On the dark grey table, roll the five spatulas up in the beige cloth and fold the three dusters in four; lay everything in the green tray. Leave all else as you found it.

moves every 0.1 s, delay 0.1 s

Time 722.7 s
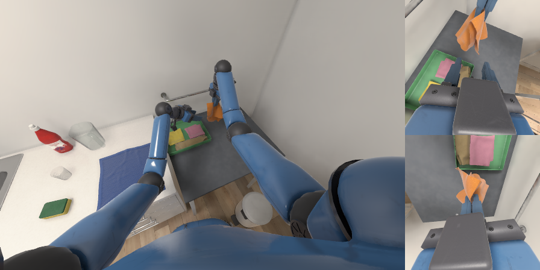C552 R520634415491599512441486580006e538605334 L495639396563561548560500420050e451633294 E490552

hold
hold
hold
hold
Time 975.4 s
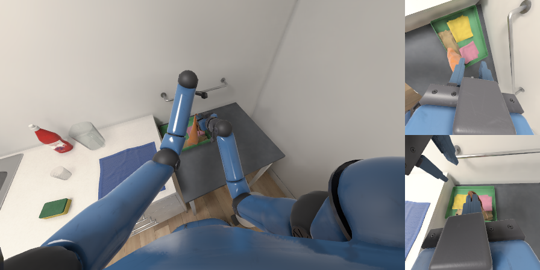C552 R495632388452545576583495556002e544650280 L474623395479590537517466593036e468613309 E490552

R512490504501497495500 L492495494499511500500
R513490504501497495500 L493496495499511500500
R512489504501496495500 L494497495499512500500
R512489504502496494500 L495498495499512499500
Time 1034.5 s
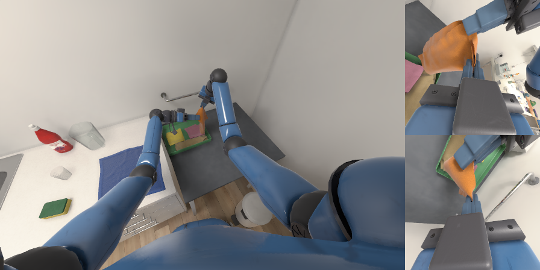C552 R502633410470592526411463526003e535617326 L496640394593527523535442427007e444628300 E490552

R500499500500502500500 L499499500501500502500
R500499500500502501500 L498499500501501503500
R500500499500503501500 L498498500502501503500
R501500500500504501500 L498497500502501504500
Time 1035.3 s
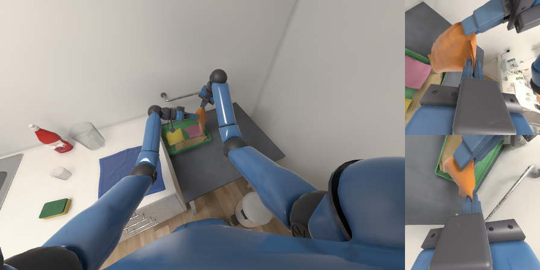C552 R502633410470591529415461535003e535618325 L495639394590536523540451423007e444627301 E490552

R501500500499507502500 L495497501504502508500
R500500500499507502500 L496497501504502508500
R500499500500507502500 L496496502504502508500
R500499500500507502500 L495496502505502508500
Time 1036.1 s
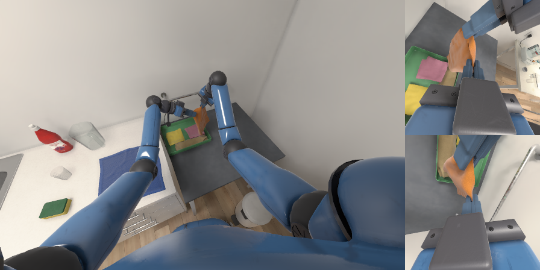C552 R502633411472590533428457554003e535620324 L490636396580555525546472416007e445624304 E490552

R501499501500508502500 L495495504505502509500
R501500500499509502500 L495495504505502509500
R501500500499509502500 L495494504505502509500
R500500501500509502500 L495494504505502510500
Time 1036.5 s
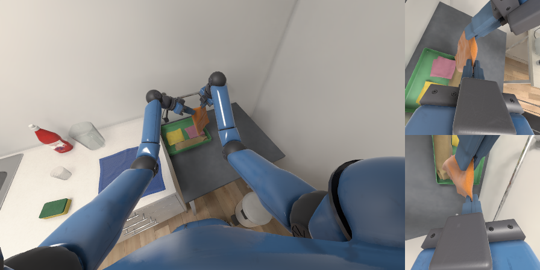C552 R502633411473589536437455563003e535621323 L488634398572564528546485413007e446622306 E490552

R501500501500508502500 L496495504504501509500
R501500500499508502500 L497495504504501508500
R501500500499508502500 L497495504504502508500
R501500501499508502500 L496495504504502508500
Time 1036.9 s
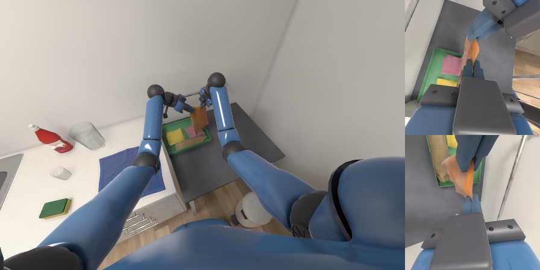C552 R502632411474589538447454571003e534622322 L487632400564571530546497411007e447619308 E490552

R501500501500507502500 L497496504504501508500
R501500500500507501500 L498496504504501507500
R501500500500506501500 L498496503504501506500
R501500501499505501500 L498496503503501506500
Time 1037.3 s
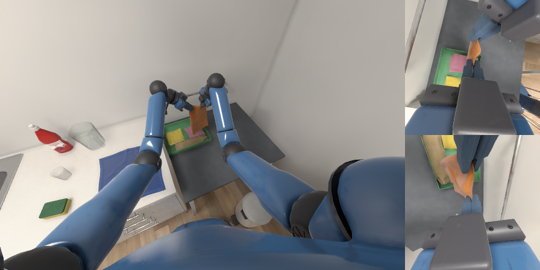C552 R502632411476588540456453576003e534622322 L486630402556576533543508410006e449617309 E490552

R501500500499505501500 L498496503503501505500
R501500500500505501500 L498497502502501505500
R501501500500504500500 L499498501502501504500
R501500500500503500500 L499497501502500503500
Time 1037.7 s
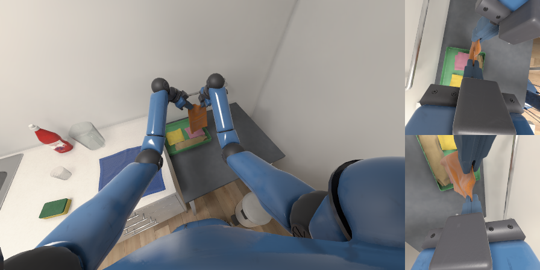C552 R502632411477588541462453580003e534622321 L486629404550579535541515410003e451616310 E490552

R501500500500502500500 L499498501501500502500
hold
hold
L499499500501500500500
hold
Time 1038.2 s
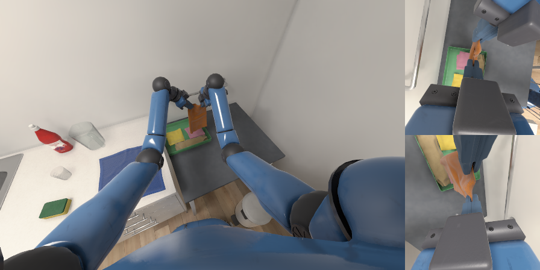C552 R502632411477588542464453580003e533623321 L485629404548580536540517410003e452616310 E490552

hold
hold
hold
hold
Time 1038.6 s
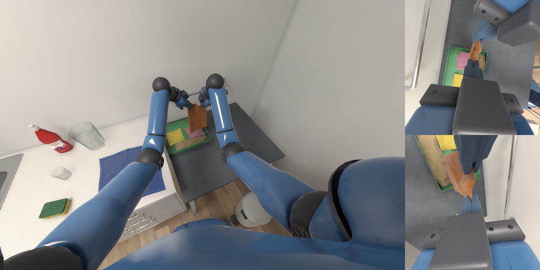C552 R502632411477588542464453580003e533623321 L485629404548580537540517410003e452616310 E490552

hold
R501501500 L499500499
R501506500e500505500 L499504499e500506500
R501514500e500513500 L500512499e500514500
R501522500e500520500 L500520500e500520499
R501526500e500522499 L499525500e499523499
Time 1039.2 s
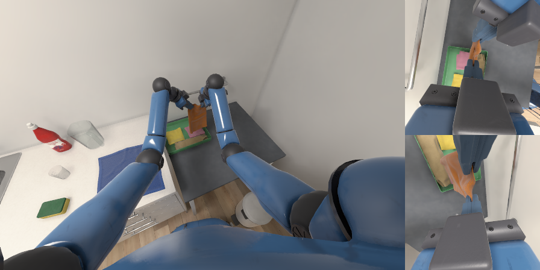C552 R502633412477588542464452580003e533622321 L485629404548580537540517410003e452615310 E490552

R501525500e500522499 L499523500e499522499
R501522500e500520500 L499520499e499521500
R501518500e500519501 L499517499e500519500
R501512500e499515503 L499511499e500516502
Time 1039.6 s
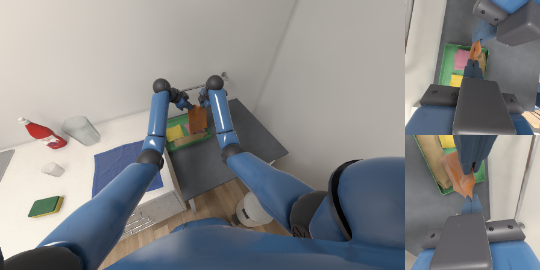C552 R502634411477588542464453580003e533622320 L485631404548580537540517410003e452615310 E490552

hold
hold
hold
hold
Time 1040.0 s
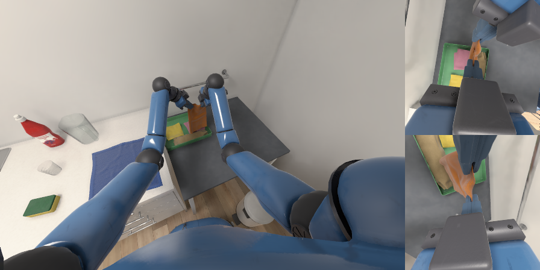C552 R502632411477588542464453580003e533622321 L485629404548580537540517410003e452616310 E490552

hold
hold
R500502501500501500500 L497500501502500501500
R498503502 L495500501504500502500
R497504502 L494501502505499502500
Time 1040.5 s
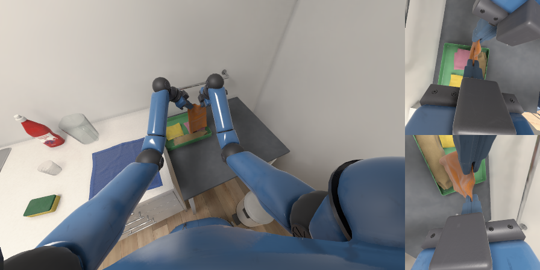C552 R501633412477588542464452580003e533623321 L485629404548580537540519410003e451616310 E490552

R497504503501501499500 L493502502506499502500
R496505504 L493502503507500502500
R496506504501501500500 L494503504507500503500
R497506505502500500500 L494504504506500503500
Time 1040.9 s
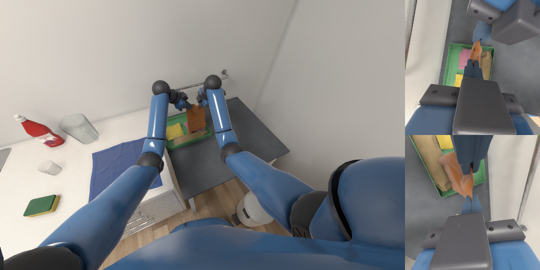C552 R499634413477588543465452580003e532622321 L483631406545578544539527412003e451619308 E490552

R497507505502500500500 L495504504506500502500
R497508505502500501500 L494505505506499502500
R497509505502500501500 L494506505506499502500
R498510506503501500500 L495506505506500502500
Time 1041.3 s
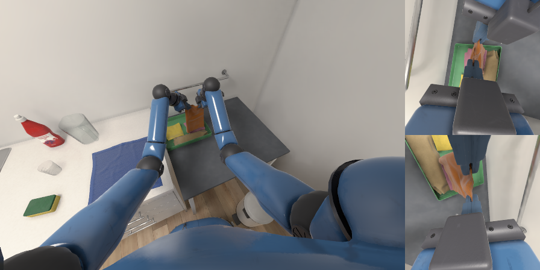C552 R497637415476586545465449579003e532623321 L481633408542576551538536415003e451622305 E490552

R498510506503501500500 L495506506505500502500
R498508507503500501500 L495506507505500502500
R498507509503500501500 L495504508505499502500
R498506510503500501500 L495503509504499501500
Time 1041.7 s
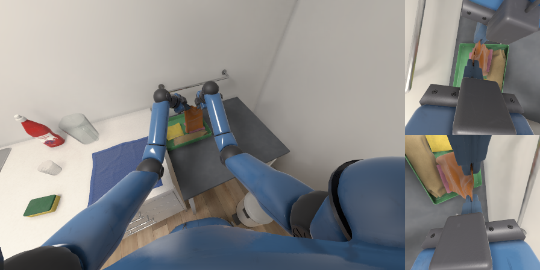C552 R496640418475584548467445577003e532624320 L479636411539573556536544418003e451624304 E490552

R497504511503501501500 L494502510504500501500
R497504511504501501500 L493502510504500501500
R497505511504500501500 L493502510504499501500
R498506510504500501500 L494503510504499502500
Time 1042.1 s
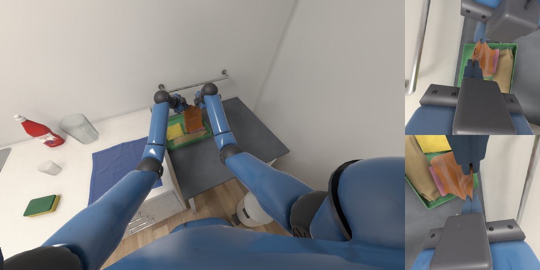C552 R494642422473581552468441574003e532623320 L478638415538571560535549420003e450623305 E490552

R499505510504501501500 L495503509504500502500
R498506509504501500500 L495503508504500501500
R498506509504500500500 L494504508504499501500
R498508508504500501500 L495505507504499501500
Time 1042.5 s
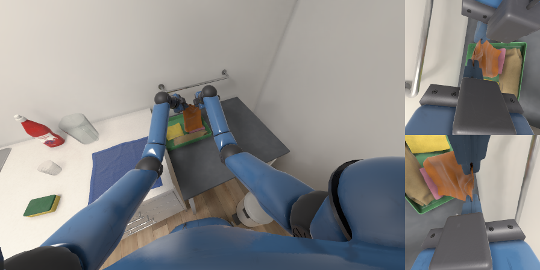C552 R492644426471577557469437571003e531623320 L476640419536569563534553423003e450622305 E490552

R499508507504500501500 L495505506504500501500
R500509506503500501500 L495505506504500501500
R500508506503501501500 L496505506504499502500
R499508506503501501500 L496506505504499502500
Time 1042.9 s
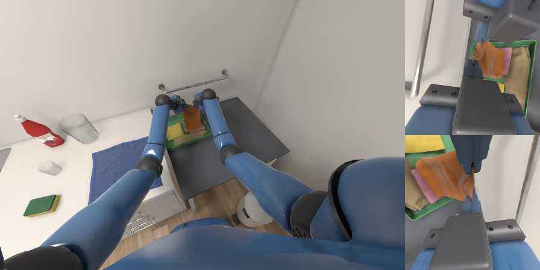C552 R491647430469574560471432568003e532623320 L475643422535566567533558425003e450622305 E490552

R499508505503500501500 L495505504503500501500
R500507504503500500500 L495505503503500501500
R500507504503500500500 L496504503503499501500
R500506504 L496503503503499500500
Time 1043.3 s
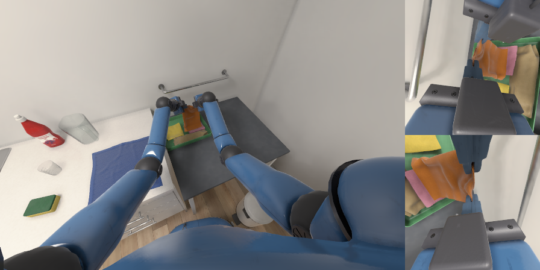C552 R490650432468570563472429565003e532624319 L473646424533564569531562428003e450623305 E490552

R501505504502501500500 L496502503
L497501501501500500500
hold
L498498500501499500500
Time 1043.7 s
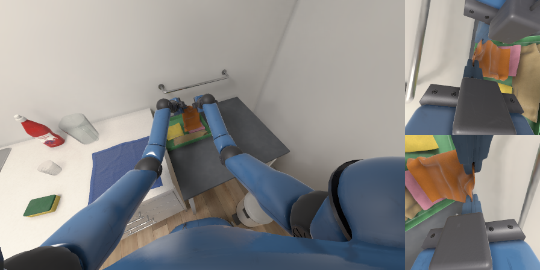C552 R489652433467568565473427563003e532624319 L473648426533563571531563429003e449622305 E490552

hold
hold
hold
R501502502501500500500 L497500501502499500500
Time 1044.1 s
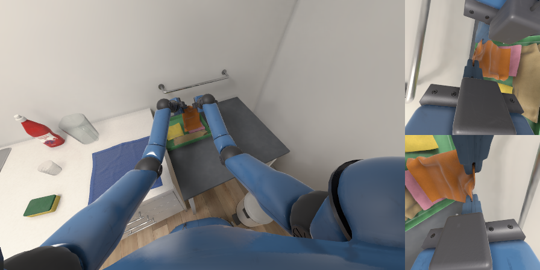C552 R489652433468568565473427563003e532624319 L473648426533562571531564430003e449622305 E490552

R500503504503499500500 L496501503503499501500
R500504505503499500500 L496502505504499501500
R499505506503500501500 L495502505504500501500
R499506507503501501500 L495503505504500501500
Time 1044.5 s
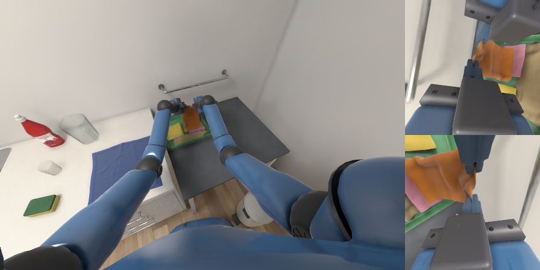C552 R489653435466566567473425560003e532624319 L472649428532560573530567432003e450623305 E490552

R499507507503500501500 L494504506504499501500
R498507507504500501500 L494505506504499502500
R499508507504501501500 L494505506504499502500
R499508507504501500500 L495505506504499501500
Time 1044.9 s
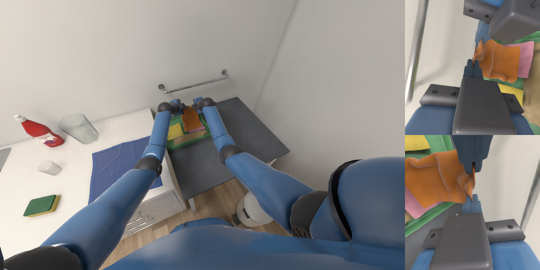C552 R487655438464562570475421556003e532623320 L471651430530557576528571435003e449622305 E490552

R499508507504500500500 L495506506504499501500
R498509507504500501500 L494506506504500501500
R498509507504500502500 L495506506504500501500
R499509507504500501500 L495506506504499501500
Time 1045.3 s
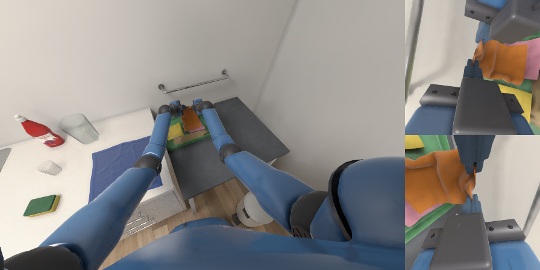C552 R485659441463557574477418552003e531622321 L469655433529554579527575439003e449621307 E490552

R500509506504500501500 L496506504504499501500
R500508505503501501500 L496506503503499501500
R501507504502501500500 L497506502502499501500
R501506502502500500500 L497504501
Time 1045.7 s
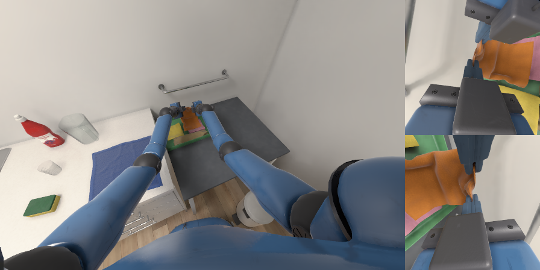C552 R484662443462552576479415548003e531620322 L469658435528551581526577442003e449619308 E490552

R502506501 L498503500
R502504501 L498501500501500500500
hold
hold
